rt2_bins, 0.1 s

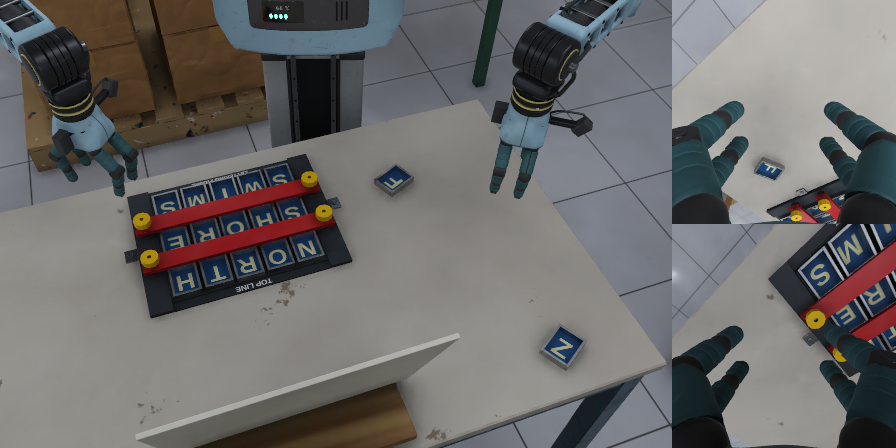R 342 -329 133, 0 0 -100, 37 93 0, 70, tips 19 -43 131, 19 43 131, -19 43 131, -19 -43 131. L 338 321 130, 0 -1 -100, 95 -31 0, 69, tips 19 42 131, 19 -42 131, -19 -43 131, -19 43 131. Base. Camera 1066 32 900, -63 1 -78, 1 100 0

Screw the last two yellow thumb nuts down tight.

0 128 128 128 128 128 128 96 128 128 128 128 128 128 128 128 128 128 128 128 128 128 128 128 128 128 97 128 128 128 128 128 128 128 128 128 128 128 128 128 128 128
